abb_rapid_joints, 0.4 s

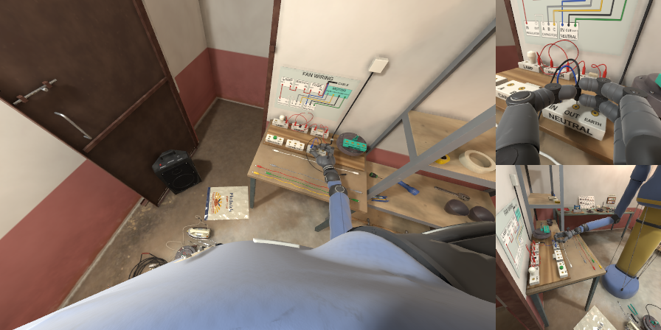R joints -7 11 20 88 -15 3 100, 780 -546 872, 99 -8 -10, -8 -100 2, 3, tips 0 -15 159, 15 10 160, -15 12 161. Torso joints 933. Base. Camera 123 -13 1735, 53 -4 -84, -8 -100 0
MoveAbsJ [-7.4,11.4,20.3,87.9,-15.2,2.8,100.0], vmax, fine, tool0;
g_MoveTo 3.1;
Set_thumb [0.0,-14.5,159.2];
Set_index [15.2,10.0,160.2];
Set_middle [-15.2,12.2,161.0];
Set_torso [932.9];
Set_base [0.0,0.0,0.0];

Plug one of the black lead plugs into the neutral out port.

MoveAbsJ [-6.6,11.5,20.0,86.8,-15.1,3.2,99.7], vmax, fine, tool0;
g_MoveTo 0.0;
Set_thumb [0.0,-6.5,154.2];
Set_index [15.2,5.4,157.8];
Set_middle [-15.2,4.4,156.9];
Set_base [0.1,0.0,0.0];
